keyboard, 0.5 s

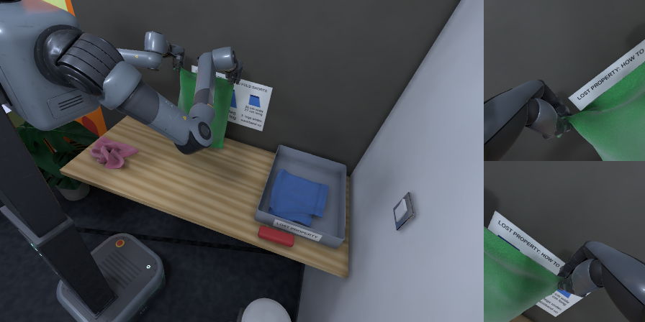R 25 531 1066, 9 96 28, 30 -29 91, 0, tips 14 41 124, 24 52 124, 6 52 126, -13 47 121. L -211 542 1150, 8 95 31, -29 32 -90, 0, tips 15 -37 124, 24 -52 125, 6 -52 125, -13 -48 121. Base. Camera 954, 9 69 72, 99 -14 0

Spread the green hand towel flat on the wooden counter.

R> a15 f18 s43 k2 j1 L> a14 f19 s43 k2 j1
